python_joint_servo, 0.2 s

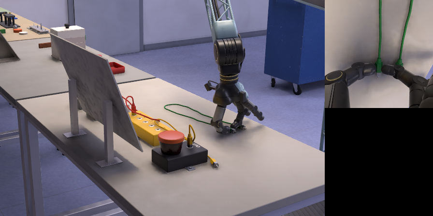R joints -3 82 47 95 103 -50 56, 563 377 8, -8 -6 -99, -84 -53 10, 10, tips 0 -18 158, 30 125 157, 0 15 160, -30 125 157. Torso joints 715. Camera 1031 1958 647, -14 -94 -33, -99 15 0
arm.servo_j([-0.048, 1.426, 0.814, 1.665, 1.793, -0.872, 0.969])
arm.gripper.move(0.010)
arm.move_thumb(0.000, -0.018, 0.158)
arm.move_index(0.030, 0.125, 0.157)
arm.move_middle(0.000, 0.015, 0.160)
arm.move_ring(-0.030, 0.125, 0.157)
torso.move(0.715)

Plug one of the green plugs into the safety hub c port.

arm.servo_j([-0.049, 1.425, 0.813, 1.667, 1.789, -0.869, 0.972])
arm.move_thumb(0.000, -0.018, 0.157)
arm.move_index(0.030, 0.123, 0.158)
arm.move_middle(0.000, 0.013, 0.159)
arm.move_ring(-0.030, 0.124, 0.158)
